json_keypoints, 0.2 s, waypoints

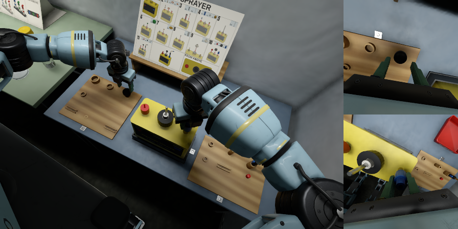R 485 -154 225, 0 -1 -100, 68 -74 0, 31. L 579 207 72, -1 0 -100, 7 -100 0, 55. Base. Camera 222 -203 769, 43 19 -88, 49 -87 6
{"right": {"points": [485.2, -153.6, 345.3, 467.6, -135.5, 225.3, 501.9, -172.9, 225.3]}, "left": {"points": [579.9, 207.0, 192.0, 581.7, 169.3, 72.1, 576.1, 244.2, 72.0]}, "base": [0.0, 0.0, 0.000]}

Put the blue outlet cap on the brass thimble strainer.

{"right": {"points": [485.3, -153.6, 340.6, 478.0, -146.8, 220.6, 491.5, -161.5, 220.6]}, "left": {"points": [579.9, 207.0, 192.0, 581.7, 169.2, 72.1, 576.1, 244.2, 71.9]}, "base": [0.0, 0.1, 0.000]}
